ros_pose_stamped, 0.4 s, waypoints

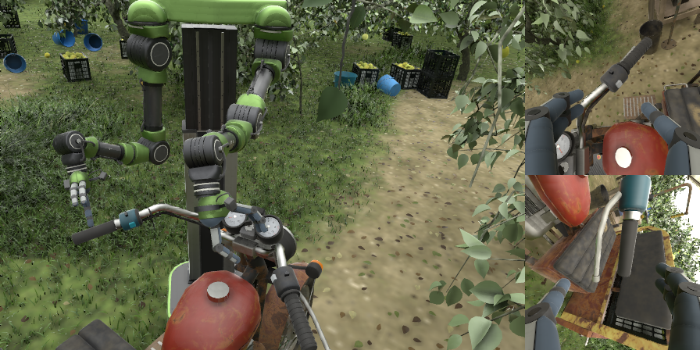R 476 -415 1117, 87 25 -42, 44 0 90, 120, tips 0 -69 146, 12 67 147, -12 68 147. L 815 36 1240, 26 65 -72, 60 -69 -41, 80, tips 0 49 146, 12 -48 147, -12 -48 147. Camera 1512 -86 1818, -85 18 -49, 17 98 6
right_pose: {position: {x: 0.4762, y: -0.4151, z: 1.1172}, orientation: {x: 0.548, y: 0.642, z: 0.447, w: 0.296}}
right_gripper: {position: 0.1200}
right_thumb: {thumb_x: 0.0000, thumb_y: -0.0694, thumb_z: 0.1457}
right_index: {index_x: 0.0115, index_y: 0.0674, index_z: 0.1469}
right_middle: {middle_x: -0.0115, middle_y: 0.0680, middle_z: 0.1466}
left_pose: {position: {x: 0.8153, y: 0.0358, z: 1.2403}, orientation: {x: -0.889, y: -0.259, z: -0.231, w: 0.297}}
left_gripper: {position: 0.0800}
left_thumb: {thumb_x: 0.0000, thumb_y: 0.0492, thumb_z: 0.1455}
left_index: {index_x: 0.0115, index_y: -0.0479, index_z: 0.1465}
left_middle: {middle_x: -0.0115, middle_y: -0.0479, middle_z: 0.1466}

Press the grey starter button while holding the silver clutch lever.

right_pose: {position: {x: 0.4603, y: -0.4187, z: 1.1234}, orientation: {x: 0.543, y: 0.634, z: 0.458, w: 0.305}}
right_gripper: {position: 0.1203}
right_thumb: {thumb_x: 0.0000, thumb_y: -0.0702, thumb_z: 0.1450}
right_index: {index_x: 0.0115, index_y: 0.0678, index_z: 0.1468}
right_middle: {middle_x: -0.0115, middle_y: 0.0677, middle_z: 0.1469}
left_pose: {position: {x: 0.8153, y: 0.0359, z: 1.2404}, orientation: {x: -0.889, y: -0.259, z: -0.232, w: 0.297}}
left_thumb: {thumb_x: 0.0000, thumb_y: 0.0493, thumb_z: 0.1456}
left_index: {index_x: 0.0115, index_y: -0.0484, index_z: 0.1465}
left_middle: {middle_x: -0.0115, middle_y: -0.0483, middle_z: 0.1460}
